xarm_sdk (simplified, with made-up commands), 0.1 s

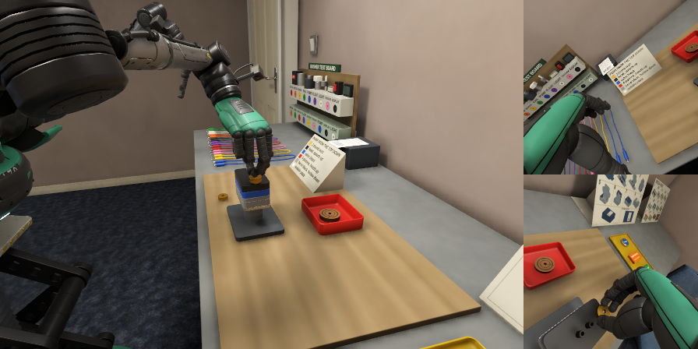R 567 -15 958, 0 0 -100, 46 -89 0, 11, tips 17 31 126, 24 58 126, 6 56 125, -10 40 66, -22 39 59. L 489 325 1067, 0 0 -100, -100 0 0, 96, tips 15 12 123, 21 -106 124, 4 -106 125, -12 -107 122, -28 -104 102. Camera 472 -537 1165, 19 90 -39, 98 -22 -3
right.set_servo_cartesian([567.4, -14.8, 957.5, -179.9, -0.2, 27.7])
right.set_gripper_position(98)
right.move_thumb(17.3, 30.7, 125.8)
right.move_index(23.9, 57.5, 125.7)
right.move_middle(6.2, 56.0, 125.3)
right.move_ring(-9.9, 39.9, 65.9)
right.move_little(-21.5, 38.9, 59.5)
left.set_servo_cartesian([489.3, 325.5, 1066.7, 179.9, 0.0, -90.0])
left.set_gripper_position(850)
left.move_thumb(15.1, 12.0, 123.1)
left.move_index(21.1, -105.7, 124.2)
left.move_middle(4.0, -106.2, 125.3)
left.move_ring(-12.5, -106.9, 121.5)
left.move_little(-28.1, -104.4, 102.2)

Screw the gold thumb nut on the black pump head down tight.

right.set_servo_cartesian([567.6, -15.3, 957.5, -180.0, -0.5, 27.7])
right.set_gripper_position(65)
right.move_thumb(15.4, 35.7, 124.8)
right.move_index(23.9, 58.3, 125.7)
right.move_middle(6.2, 57.7, 125.3)
right.move_ring(-10.0, 40.1, 65.1)
right.move_little(-21.2, 39.1, 59.3)
left.set_servo_cartesian([489.1, 325.3, 1066.9, 179.9, 0.0, -90.1])
